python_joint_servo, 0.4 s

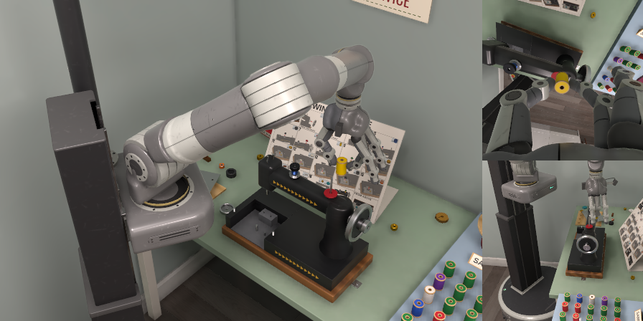R joints 59 49 82 116 -77 79 69, 530 15 350, 1 0 -100, 71 -70 1, 23, tips 0 -26 175, 30 97 176, 0 21 177, -30 95 176. Torso joints 863. Base. Camera -83 -1069 1321, 24 75 -62, 95 -32 -2
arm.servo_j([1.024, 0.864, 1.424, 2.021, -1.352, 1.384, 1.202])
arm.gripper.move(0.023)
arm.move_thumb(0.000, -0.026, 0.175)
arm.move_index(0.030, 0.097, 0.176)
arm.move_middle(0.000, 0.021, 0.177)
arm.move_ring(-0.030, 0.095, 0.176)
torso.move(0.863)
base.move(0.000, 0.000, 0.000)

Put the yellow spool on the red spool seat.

arm.servo_j([1.105, 0.833, 1.484, 2.087, -1.328, 1.391, 1.206])
arm.gripper.move(0.009)
arm.move_thumb(0.000, -0.019, 0.173)
arm.move_middle(0.000, 0.011, 0.174)
